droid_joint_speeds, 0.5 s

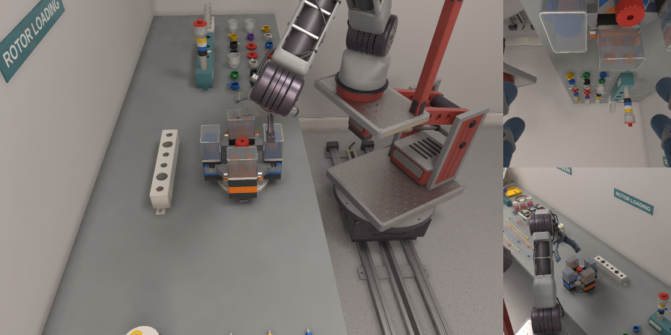R joints -32 40 80 -25 103 61, 761 174 256, -32 -69 -65, 91 -42 0, 120, tips 18 -68 146, 18 68 147, -18 68 147, -18 -68 147. Torso joints 376. Base. Camera 1157 858 785, -34 -65 -68, -89 46 0

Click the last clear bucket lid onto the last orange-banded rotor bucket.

[-0.02, -0.14, 0.18, 0.01, -0.04, 0.03, 0.05, 0.000, 0.000, 0.000, 0.000, 0.000, 0.000, 0.000, 0.000, 0.000, 0.000, 0.000, 0.000, 0.000, 0.000, 0.000, 0.000]
